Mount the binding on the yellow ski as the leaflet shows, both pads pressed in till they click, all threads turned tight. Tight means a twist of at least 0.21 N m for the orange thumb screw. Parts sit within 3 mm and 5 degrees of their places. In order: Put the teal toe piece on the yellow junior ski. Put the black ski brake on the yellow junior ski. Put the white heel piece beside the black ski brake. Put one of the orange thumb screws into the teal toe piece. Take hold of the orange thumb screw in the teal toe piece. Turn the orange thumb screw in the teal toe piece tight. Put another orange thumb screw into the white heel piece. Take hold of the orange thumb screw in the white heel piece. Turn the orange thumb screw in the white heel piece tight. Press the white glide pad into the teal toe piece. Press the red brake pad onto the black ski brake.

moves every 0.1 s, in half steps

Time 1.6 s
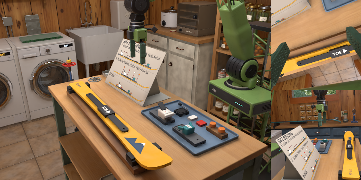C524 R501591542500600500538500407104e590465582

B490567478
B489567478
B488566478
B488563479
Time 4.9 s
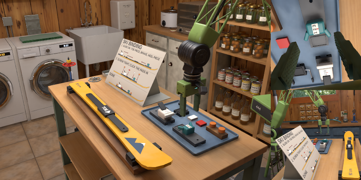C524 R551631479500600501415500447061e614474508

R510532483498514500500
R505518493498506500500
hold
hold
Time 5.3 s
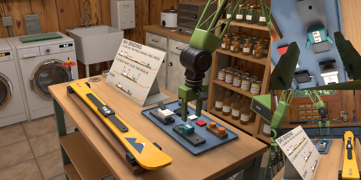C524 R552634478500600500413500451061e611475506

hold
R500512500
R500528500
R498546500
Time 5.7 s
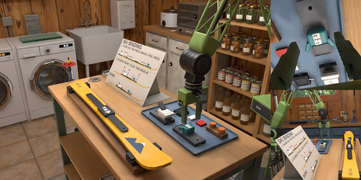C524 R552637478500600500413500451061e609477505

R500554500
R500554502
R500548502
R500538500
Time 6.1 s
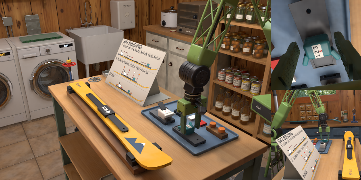C524 R552648478500600500413500451061e601483501

R500526498500498500500
R500512500
hold
R500500500
hold
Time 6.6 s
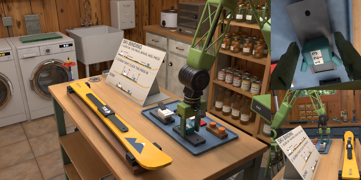C524 R552652478500600500413500450061e598485500

R500500500500500500460
R500500500500500500460
R500500500500500500460
R500500500500500500460
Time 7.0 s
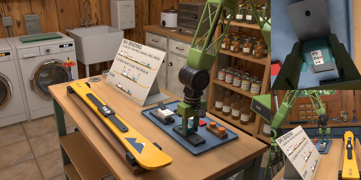C524 R552652478500600500413500450044e598485500

R500500500500500500490
R500500500500500500490
R500498500500500500490
R496484499
R487470496
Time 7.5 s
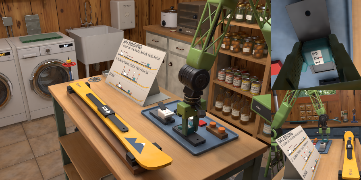C524 R551651478500600500413500450043e599484500

R466458486
R444454475
R429456467
R423460464
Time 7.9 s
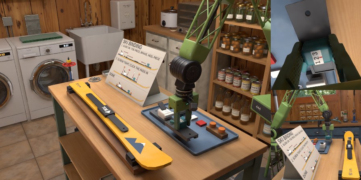C524 R541641473500600500413500450043e600483501

R418466460
R418468458
R417474454
R417478454
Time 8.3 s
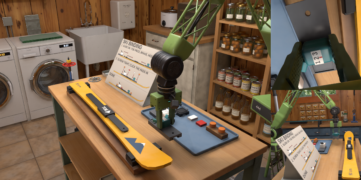C524 R523634464501600500413500450043e595488498

R415484453
R417488452
R424500457
R435508466
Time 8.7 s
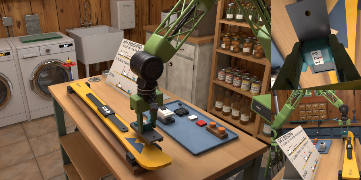C524 R505632454501600500413501450043e586496493

R454514476
R474514485
R487506494
hold
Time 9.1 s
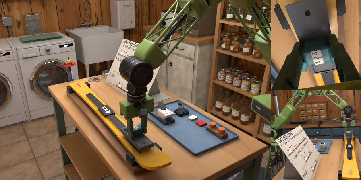C524 R498635450500600500413500450043e581501490

R500500502
hold
hold
hold
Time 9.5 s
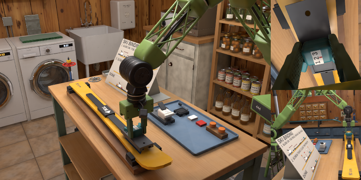C524 R498635450500600500413500450043e581501490

R500510500
R500520500
R497518506
R494508513
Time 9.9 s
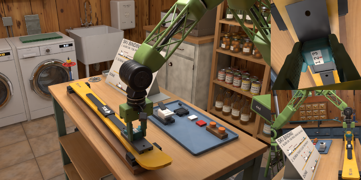C524 R497638451500600500413500450043e579503490

R490502517
R486502520
R484500528
R481500537
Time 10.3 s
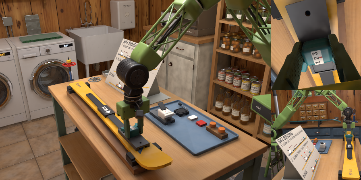C524 R494638456500600500414500450043e578503493

R475500542
R472500548
R469500554
R468500561
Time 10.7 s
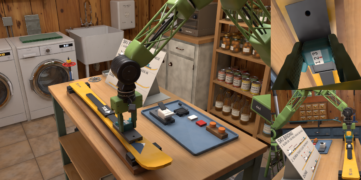C524 R488638468500600500413500450043e574504499

R466500561
R466500561
R469500554
R475500544
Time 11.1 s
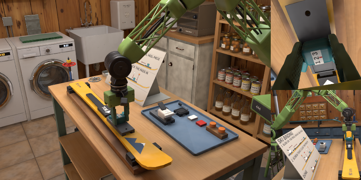C524 R481638480500600500414500450043e570506506

R484500528
R488500520
hold
R498500502
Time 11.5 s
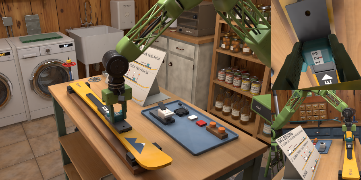C524 R479638483500600500414500450043e568507509

hold
hold
R500500500500500500524
hold
hold
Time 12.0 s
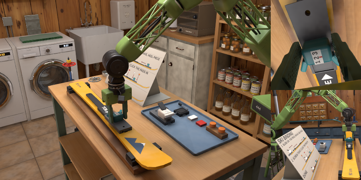C524 R478638483500600500414500450058e568507509

hold
hold
hold
R500490500
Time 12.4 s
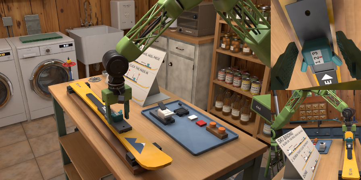C524 R478638483500600500413500450067e568507509

R500474500
R504458503
R511450509
R532454516
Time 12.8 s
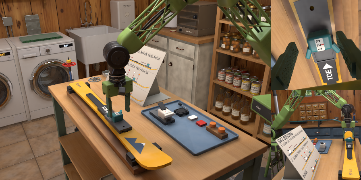C524 R480629485500600500414500450067e572502510

R560464528
R582478538
R590492541
R594502542
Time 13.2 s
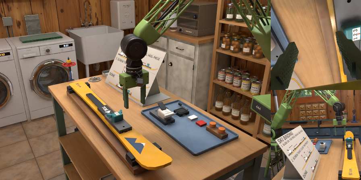C524 R496625492500600500414499450067e584491515

R596506542
R596508542
R594514542
R592518542
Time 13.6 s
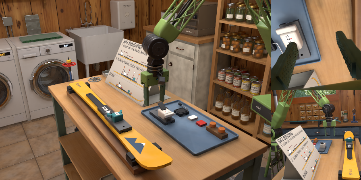C524 R519628502499600500414499450067e596482520

R592520542
R591526545
R589530547
R585534547
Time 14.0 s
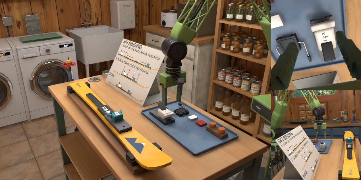C524 R539634512500600500414499450067e604476525

R581540548500502500500
R569548550
R553554548
R531548540502500498500
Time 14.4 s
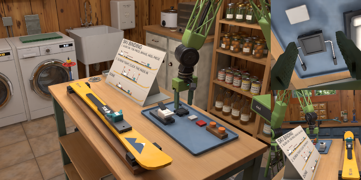C524 R553645523499600499413499451067e603476530

R514536528
R504522516
R501510508
hold
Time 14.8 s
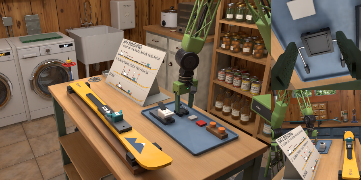C524 R554649526500600500413500451067e598479531

hold
hold
R498516498
R498532500
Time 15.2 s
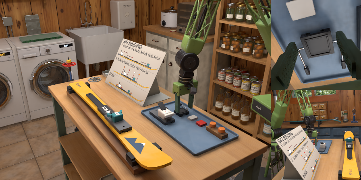C524 R553651526500600500413500450067e597480531

R498536500
R502526500
R502514500
R500506500
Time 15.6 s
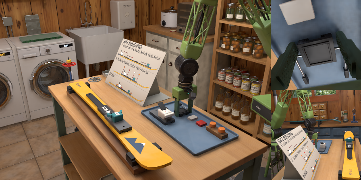C524 R553656526500600500413500451067e592483530

R500500500
hold
R500500500500500500460
R500500500500500500460
R500500500500500500460
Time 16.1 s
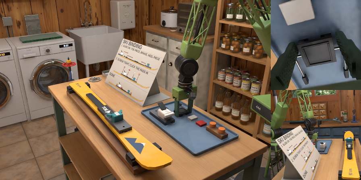C524 R553656526500600500413500451067e591483530

hold
hold
R500500500500500500460
R500500500500500500490
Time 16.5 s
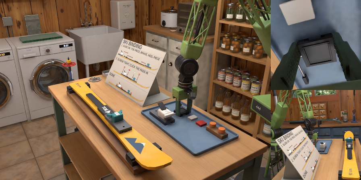C524 R553656526500600500413500451055e591483530

R500500500500500500490
R500498500500500500490
R500482500
R500462500
R502438500
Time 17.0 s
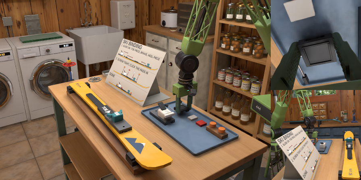C524 R553650526500600500413500451055e595481531

R498426500
R480426501
R456436502
R429450499
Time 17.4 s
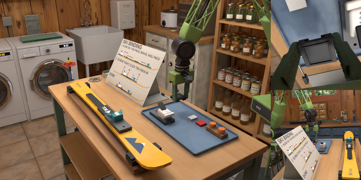C524 R549636526500600500413500451055e607473533

R411458497
R401470499
R397476501
R398482505
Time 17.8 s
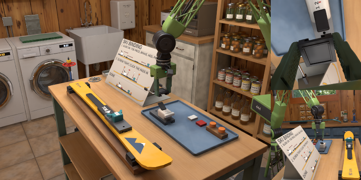C524 R525628526501600500413501450055e602477533

R396486509
R397490515
R397492517
R398494521
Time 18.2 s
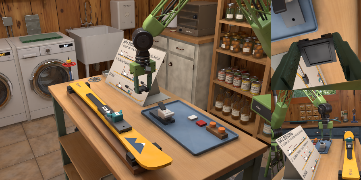C524 R503626529501600500413500450055e590484535

R399496527
R401500531
R401502533
R404504537
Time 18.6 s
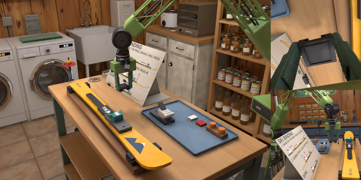C524 R483625535500600500413500450055e577494538

R405506543
R407508544500498502500
R407510548
R410514552
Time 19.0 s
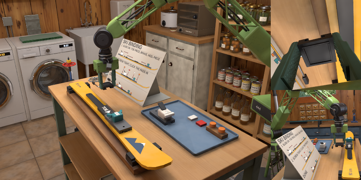C524 R463627545500600500414500450055e563507544

R412518552
R412522554
R416526555
R426532548
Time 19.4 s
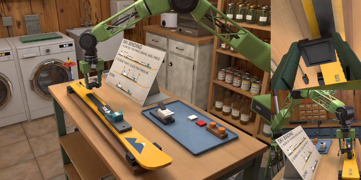C524 R442632558500600500414500450055e550524551

R437534541
R453532526
R471524512
R488512504
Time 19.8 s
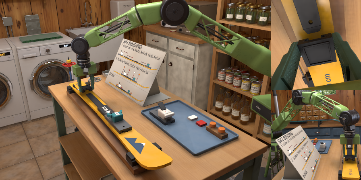C524 R433638562500600500414500450055e542536554

hold
R500500500
hold
R500502500
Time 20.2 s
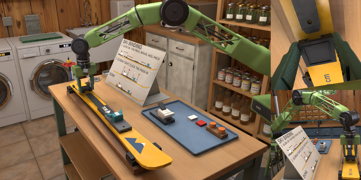C524 R432639563500600500414500450055e541537554

R500510502
R502520502
R505518493
R508508487
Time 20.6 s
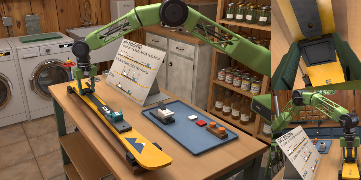C524 R433642562500600500414500450055e541538554

R512500480
R513500478
R516500470
R519500463
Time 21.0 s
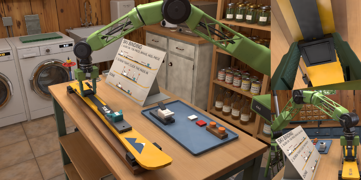C524 R436642556500600500414500450055e543534551

R525500456
R528500452
R533500443
R536500439
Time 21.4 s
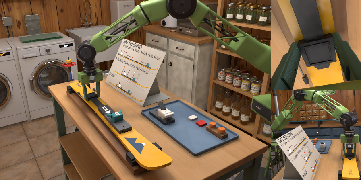C524 R443642545500600500414500450055e546528545

R536500439
R536500437
R536500437
R536500439
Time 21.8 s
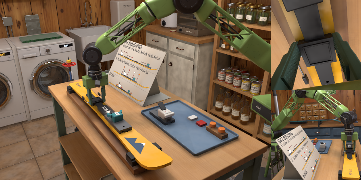C524 R451642531499600500414500450055e551522537

R530500448
R525500456
R518498469
R512498480
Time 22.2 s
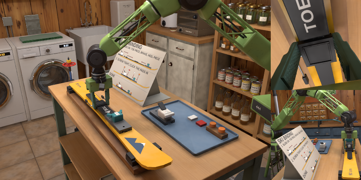C524 R456642523500600500414500450055e554518531

R505500491
hold
R502500498
hold
R502500498500500498513
hold
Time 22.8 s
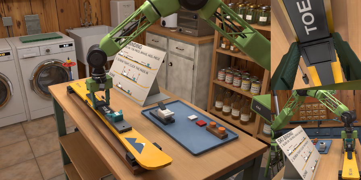C524 R456642522500600500414500450055e554518531

hold
hold
R500498500
R500482500
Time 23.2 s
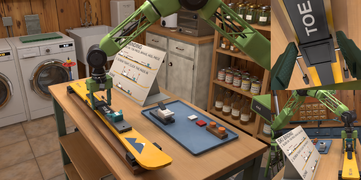C524 R457641522500600500414500450068e555518531

R504466499
R520458497
R542458495
R569464491
